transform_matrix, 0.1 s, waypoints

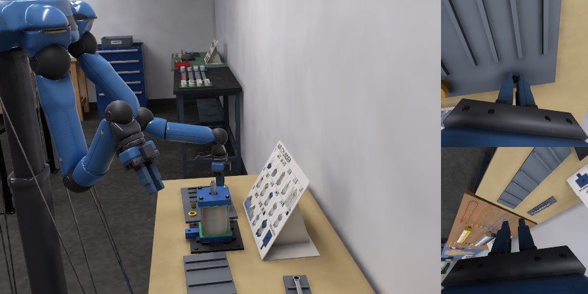R 383 -469 332, 39 -33 -86, 64 77 -1, 19. L 591 188 36, 0 0 -100, 27 96 1, 12. Base. Camera 504 -1656 843, 5 95 -32, 100 -6 -3
right matrix: -0.663 0.637 0.394 0.383 0.543 0.771 -0.333 -0.469 -0.516 -0.007 -0.857 0.332; gripper: 0.019
left matrix: -0.962 0.273 0.003 0.591 0.273 0.962 0.004 0.188 -0.002 0.005 -1.000 0.036; gripper: 0.012
base: 0.000 0.000 0.000

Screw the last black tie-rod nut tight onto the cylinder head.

right matrix: -0.660 0.641 0.392 0.382 0.551 0.768 -0.328 -0.469 -0.511 -0.001 -0.860 0.332
left matrix: -0.962 0.274 0.003 0.592 0.274 0.962 0.005 0.150 -0.001 0.006 -1.000 0.071; gripper: 0.000
